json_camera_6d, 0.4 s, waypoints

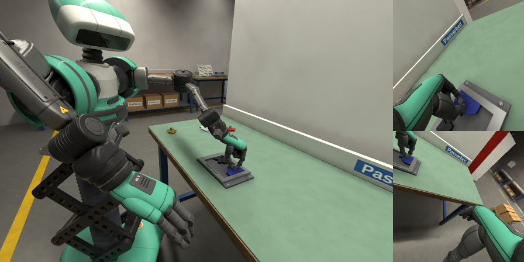R -77 191 353, -3 93 38, 100 5 -3, 96, tips 15 -12 123, 21 106 124, 4 106 125, -13 107 122, -28 104 102. L 152 135 705, 1 93 36, -100 2 -2, 3, tips 16 -33 125, 16 -57 126, 7 -45 63, -10 -43 56, -22 -40 52. Base. Camera 424, 3 -93 -38
{"right": {"position": [-0.077, 0.191, 0.353], "rotation": [0.044, -0.376, 0.926, 0.998, 0.047, -0.029], "gripper": 0.096, "thumb": [0.015, -0.012, 0.123], "index": [0.021, 0.106, 0.124], "middle": [0.004, 0.106, 0.125], "ring": [-0.013, 0.107, 0.122], "little": [-0.028, 0.104, 0.102]}, "left": {"position": [0.152, 0.135, 0.705], "rotation": [0.027, 0.356, -0.934, -1.000, 0.020, -0.022], "gripper": 0.003, "thumb": [0.016, -0.033, 0.125], "index": [0.016, -0.057, 0.126], "middle": [0.007, -0.045, 0.063], "ring": [-0.010, -0.043, 0.056], "little": [-0.022, -0.040, 0.052]}, "base": [0.000, 0.000, 0.000]}

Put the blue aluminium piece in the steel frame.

{"right": {"position": [-0.077, 0.191, 0.353], "rotation": [0.044, -0.376, 0.926, 0.998, 0.047, -0.029], "gripper": 0.096, "thumb": [0.015, -0.012, 0.123], "index": [0.021, 0.106, 0.124], "middle": [0.004, 0.106, 0.125], "ring": [-0.013, 0.107, 0.122], "little": [-0.028, 0.104, 0.102]}, "left": {"position": [0.152, 0.138, 0.707], "rotation": [0.028, 0.356, -0.934, -1.000, 0.021, -0.022], "gripper": 0.000, "thumb": [0.017, -0.037, 0.124], "index": [0.017, -0.053, 0.125], "middle": [0.007, -0.045, 0.063], "ring": [-0.010, -0.043, 0.056], "little": [-0.021, -0.040, 0.053]}, "base": [0.000, 0.000, 0.000]}
